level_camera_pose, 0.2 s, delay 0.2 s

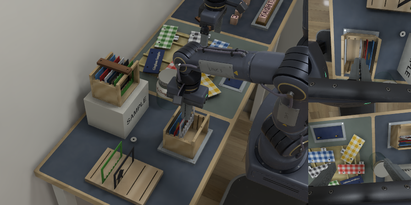R 179 774 1049, 0 100 0, -46 0 -89, 110. L 93 886 818, 1 100 1, -89 1 45, 2. Base. Camera 1027, 0 71 70, 100 0 0
R545693512500600500454500411110 L523721455501600501411501545002 B500500500

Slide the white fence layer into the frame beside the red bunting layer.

L523730455501600500411501546017
